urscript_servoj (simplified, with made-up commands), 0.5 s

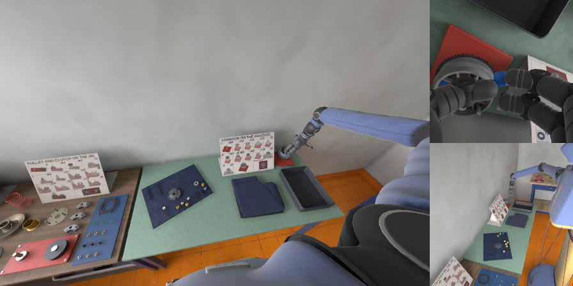R joints 67 76 -89 75 -62 10 -13, 664 -771 933, 11 18 -98, -24 96 15, 3, tips 0 -16 159, 15 13 161, -15 7 159. Torso joints 914. Base. Camera 134 -36 1734, 69 -20 -69, -29 -96 -1
servoj([1.1634, 1.3243, -1.5455, 1.3157, -1.0794, 0.1704, -0.2343])
rq_move(250)
set_thumb([0.000, -0.016, 0.159])
set_index([0.015, 0.013, 0.161])
set_middle([-0.015, 0.007, 0.159])
set_torso([0.914])
set_base([0.000, 0.000, 0.0000])

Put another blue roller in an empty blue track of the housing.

servoj([1.2043, 1.1387, -1.5265, 0.9754, -1.1521, 0.2313, -0.2506])
rq_move(255)
set_thumb([0.000, -0.012, 0.157])
set_index([0.015, 0.007, 0.158])
set_base([0.000, 0.000, 0.0003])
